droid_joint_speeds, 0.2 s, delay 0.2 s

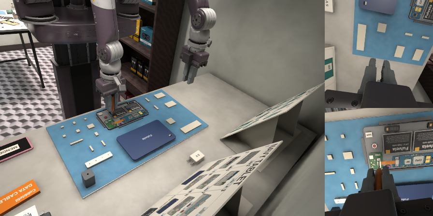R joints -20 35 40 95 2 10 -167, 385 -66 98, 0 0 -100, -8 100 0, 16. L joints 0 28 38 71 -1 42 -90, 514 201 216, 0 0 -100, -100 1 0, 14. Torso joints 872. Base. Camera 932 -361 578, -55 58 -60, 64 75 14

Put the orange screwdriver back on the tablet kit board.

[0.00, 0.03, -0.02, -0.03, -0.04, 0.03, 0.17, 0.90, 0.00, 0.01, 0.00, -0.01, 0.00, 0.00, 0.00, 0.85, 0.000, 0.000, 0.000, 0.00]
